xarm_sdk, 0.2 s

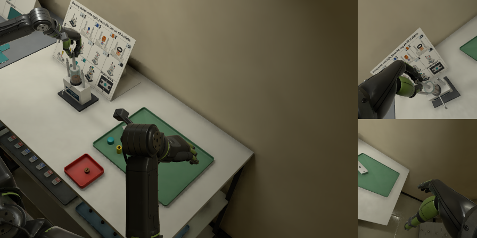R 418 -324 1227, 0 0 -100, 100 0 0, 96, tips 15 -12 123, 21 106 124, 4 106 125, -13 107 122, -28 104 102. L 549 405 1043, 0 0 -100, -99 -15 0, 3, tips 15 -37 124, 24 -55 126, 6 -56 125, -10 -43 56, -22 -42 51. Base. Camera 9 -709 2017, 50 46 -74, 75 -65 11
right.set_servo_cartesian([418.1, -324.4, 1227.4, -179.9, 0.0, 90.0])
right.set_gripper_position(850)
right.move_thumb(15.0, -12.0, 123.1)
right.move_index(21.1, 105.6, 124.2)
right.move_middle(4.0, 106.3, 125.3)
right.move_ring(-12.5, 106.7, 121.6)
right.move_little(-28.1, 104.4, 102.2)
left.set_servo_cartesian([549.1, 405.4, 1042.8, 179.8, -0.1, -81.5])
left.set_gripper_position(27)
left.move_thumb(14.9, -37.3, 124.0)
left.move_index(24.5, -54.6, 125.6)
left.move_middle(6.4, -56.0, 125.4)
left.move_ring(-9.7, -42.7, 56.0)
left.move_little(-21.8, -41.8, 51.2)
base.move(0.0, 0.0, 0.0)

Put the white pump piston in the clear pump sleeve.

right.set_servo_cartesian([418.2, -324.4, 1227.4, -179.8, -0.1, 90.0])
left.set_servo_cartesian([548.6, 405.8, 1022.8, 179.8, -0.1, -81.5])
left.set_gripper_position(0)
left.move_thumb(15.2, -46.8, 121.0)
left.move_index(23.0, -49.9, 123.5)
left.move_middle(6.0, -51.5, 123.1)
left.move_ring(-10.2, -42.3, 56.1)
left.move_little(-21.3, -41.1, 51.5)
base.move(0.2, 0.0, 0.0)
